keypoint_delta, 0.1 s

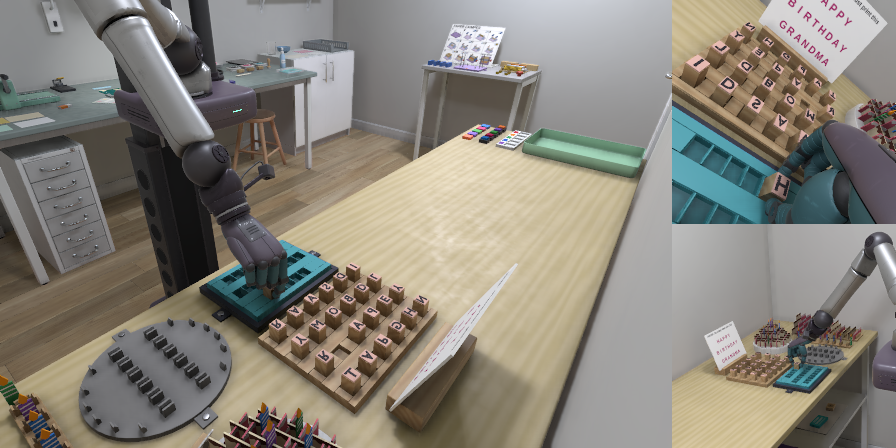R -108 460 553, 1 100 -1, 76 -2 -65, 10, tips 15 30 124, 15 65 125, 6 45 63, -10 43 55, -22 42 51. Camera 503, 1 51 86, 100 -2 0

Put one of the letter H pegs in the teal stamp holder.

R500486500497500503504500497t500498500i500502500m500500500r500499500l500500500
